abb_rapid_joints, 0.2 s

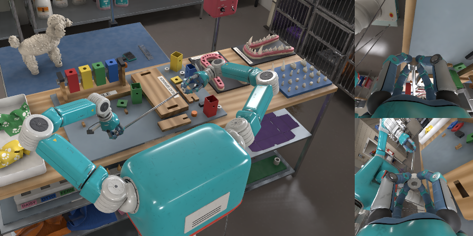R joints 73 85 -82 85 3 78 -104, 452 -308 196, -7 98 -18, 1 -18 -98, 20, tips 0 -16 123, 17 0 122, 0 18 123, -16 0 122. L joints 109 53 -94 110 -66 57 121, 421 77 126, 2 -30 -95, 66 72 -21, 16, tips 0 14 121, 14 0 122, 0 -15 122, -14 0 122. Torso joints 397. Base. Camera -590 514 1256, 58 -44 -69, -56 -83 6
T_ROB_R: MoveAbsJ [72.9,85.0,-82.3,84.7,3.3,78.3,-104.1], vmax, fine, tool0;
T_ROB_R: g_MoveTo 19.9;
T_ROB_R: Set_thumb [0.0,-15.6,122.9];
T_ROB_R: Set_index [17.2,0.0,122.4];
T_ROB_R: Set_middle [0.0,17.6,123.0];
T_ROB_R: Set_ring [-16.3,0.0,122.1];
T_ROB_L: MoveAbsJ [109.4,53.3,-94.5,110.0,-66.1,56.9,120.7], vmax, fine, tool0;
T_ROB_L: g_MoveTo 15.6;
T_ROB_L: Set_thumb [0.0,13.9,121.4];
T_ROB_L: Set_index [13.9,0.0,121.9];
T_ROB_L: Set_middle [0.0,-15.1,121.6];
T_ROB_L: Set_ring [-14.4,0.0,121.7];
Set_torso [396.9];
Set_base [0.0,0.0,0.0];

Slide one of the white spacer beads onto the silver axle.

T_ROB_R: MoveAbsJ [73.2,84.9,-82.1,85.5,3.1,77.2,-103.7], vmax, fine, tool0;
T_ROB_R: g_MoveTo 5.0;
T_ROB_R: Set_thumb [1.0,1.3,113.0];
T_ROB_R: Set_index [-6.8,0.0,107.4];
T_ROB_R: Set_middle [4.0,-7.4,109.0];
T_ROB_R: Set_ring [4.6,0.0,109.2];
T_ROB_L: MoveAbsJ [109.2,53.7,-94.3,110.2,-66.0,56.5,120.5], vmax, fine, tool0;
T_ROB_L: g_MoveTo 0.6;
T_ROB_L: Set_thumb [-1.0,-11.0,103.7];
T_ROB_L: Set_index [-22.0,-7.0,92.9];
T_ROB_L: Set_middle [-1.0,23.9,83.6];
T_ROB_L: Set_ring [26.4,-4.0,72.0];
